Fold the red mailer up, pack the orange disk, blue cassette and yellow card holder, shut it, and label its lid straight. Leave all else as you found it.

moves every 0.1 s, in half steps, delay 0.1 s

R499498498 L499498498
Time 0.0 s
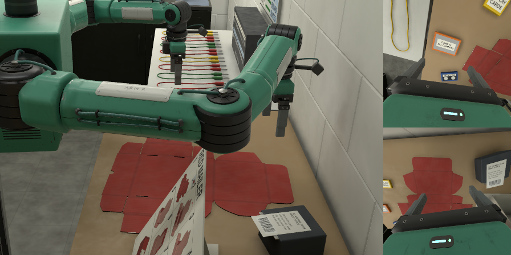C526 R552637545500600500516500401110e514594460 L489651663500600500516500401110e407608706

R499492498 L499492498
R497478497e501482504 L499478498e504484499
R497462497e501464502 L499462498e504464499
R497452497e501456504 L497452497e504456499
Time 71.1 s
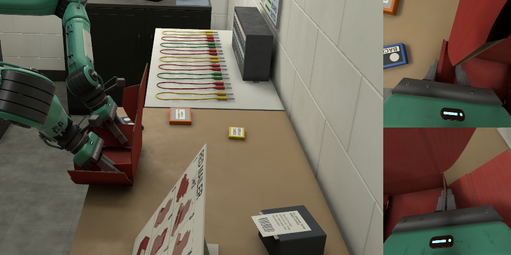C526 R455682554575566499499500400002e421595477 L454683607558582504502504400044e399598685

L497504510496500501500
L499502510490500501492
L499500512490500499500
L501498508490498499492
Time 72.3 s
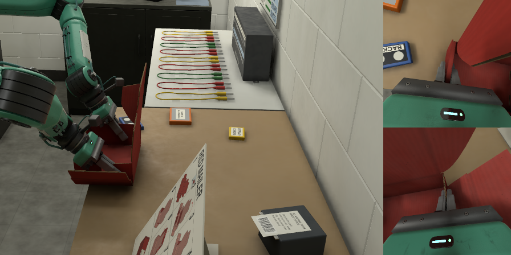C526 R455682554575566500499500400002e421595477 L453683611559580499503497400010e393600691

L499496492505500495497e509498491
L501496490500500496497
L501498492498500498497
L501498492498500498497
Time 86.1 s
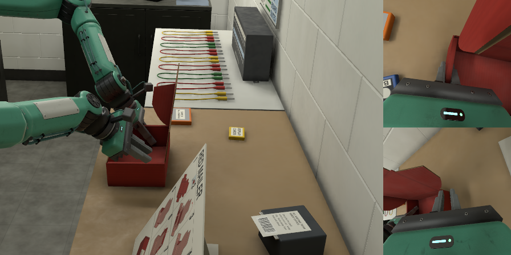C526 R478655533568563537501549413016e399593434 L475685609559581500502499400010e401599682

R514486471521502495500
R503496490506500497497
hold
R500500502500500500497
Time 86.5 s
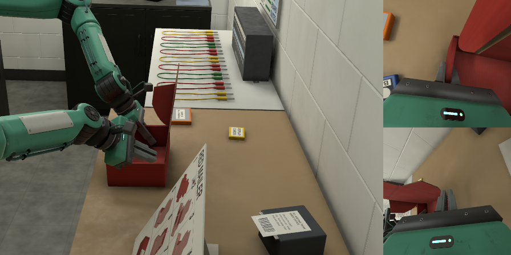C526 R480654529570558542502557418005e395595430 L475685609559581500502499400010e401599681

R504498502
R526498503500502500500
R554498505
R579500510500504500500
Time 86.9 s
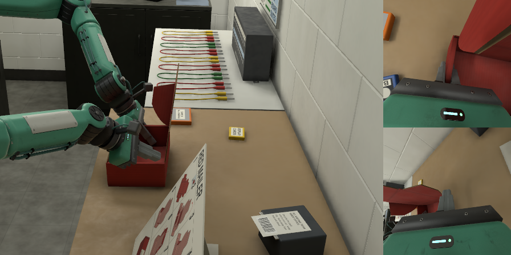C526 R486654530570558541501557418000e398595433 L475685609559581500502499400010e401599681

R582498518500506500500e547492556
R538498537e537500547
R483496552e521508529 L500510502
R446498546e503518508 Le503512494
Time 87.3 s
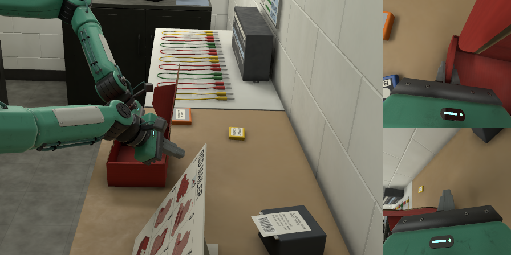C526 R494654538571558540499557418000e405595441 L475685609558581500502499400010e401599681

R434498530
R430502530
R435502538
R445502554
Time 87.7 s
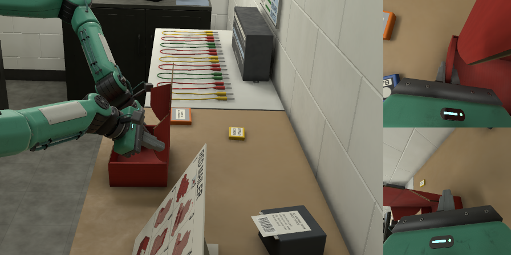C526 R480653544571558539499557418000e403599440 L475685609559581501502500400009e402598681

R462500566 L500510498501500492504
R485500573
R505500573e538504563 L500510500
R522500563
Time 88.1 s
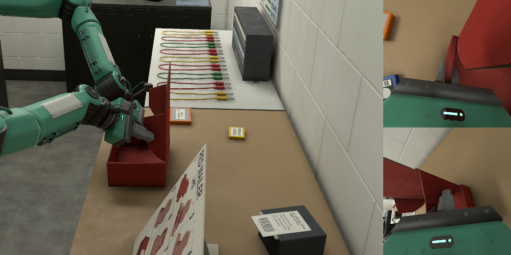C526 R477654558571558539499557418000e409602450 L475685609559581501501500400009e402598681

R528500548
R505500511
R479498477 L500506498499500490526
R470498452 L506494497499502490500
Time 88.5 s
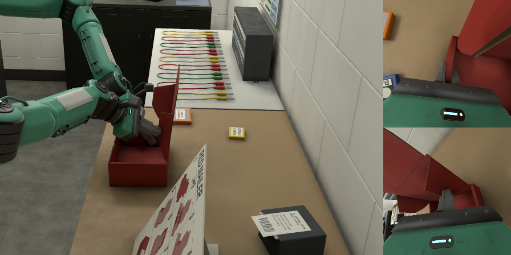C526 R478654562571558539499557418000e411602453 L475686609558581501502500400022e402598681

R472500436 L510480499501506492500
R473500424 L500458502
R470500416 L482436502e492466519
R471498426 L465412504e487450527
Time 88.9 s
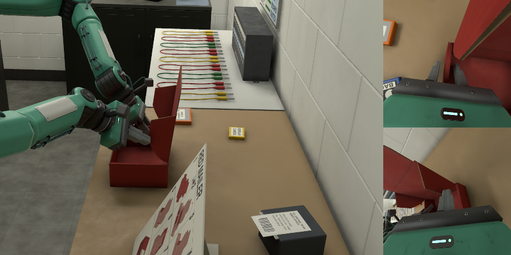C526 R473654546571558540499557418000e402601439 L475677609561580500499500400035e400594684

R479498445 L455396508500500502500e480444532
R490498470 L446400530500500516500e468434544
Re497498496 L441414551501500528500e458432547
L447430552500500530500e458444543
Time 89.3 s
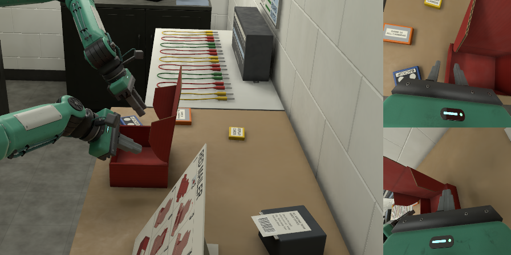C526 R470654538571558540499557418000e397599432 L464656615552585500499500400035e393580693

R498498502 L459450541499500524500e468462528
L477472521500500514500e484480514
L491490507
hold
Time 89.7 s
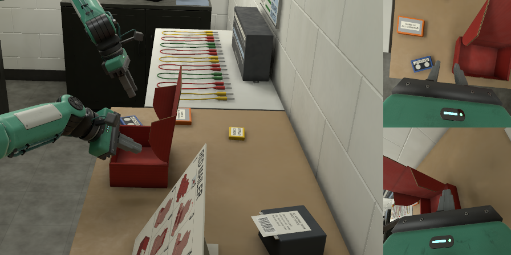C526 R470653538571558540499557418000e397599432 L458649620543591500499500400035e388575698

L498500500
hold
hold
R496498500 L496498501
R494498499
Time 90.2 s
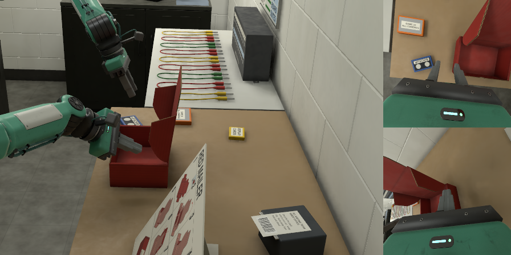C526 R470654538571558540499557418000e397599432 L458650620542591500499500400035e388575698

hold
hold
hold
R478496485489498507508 L502506514498482502507
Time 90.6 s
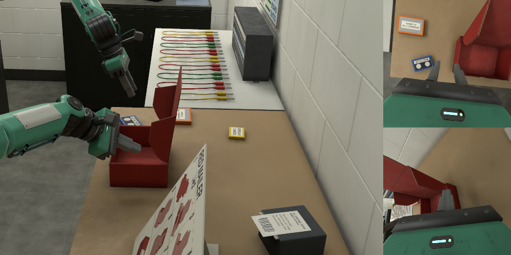C526 R469654538571558540499557418000e397599432 L458650621542591500499500400035e388575698

R454492468476496513515 L510514533496460503522
R431490451466494518500 L516520550495440505500
R415488437457494523510e488428480 L520526563495424505515e514512488
R408486430452492526500e488426484 L522530567493418505500e516516484
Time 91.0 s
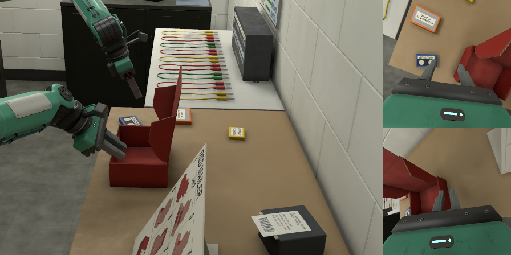C526 R456652528561575526496536407025e394587428 L462654631536592513541497409072e389577697

R404486430450492528510 L522530569493416507516e514520486
R404486430452494528500 L522530569493416507500
R408484430452494526505 L522530569493414505514
R425484442461494521500 L518528565495416505500e518520482
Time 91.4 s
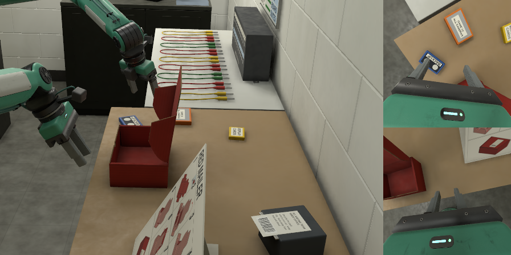C526 R436649513544590499499500400040e391576425 L467662647517595525588497453102e392583694

R445488459472496517500 L517528561495422507508e519516480
R469494476483498510500e505484507 L516522548495436505500
Re507490507 L510516533498454502500
L504506519498474500500
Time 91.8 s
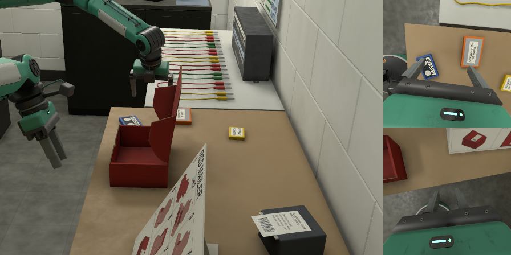C526 R429647507538592488501486401040e391572425 L471667657500597526600500501110e395585691

hold
R496498500
hold
B501501500
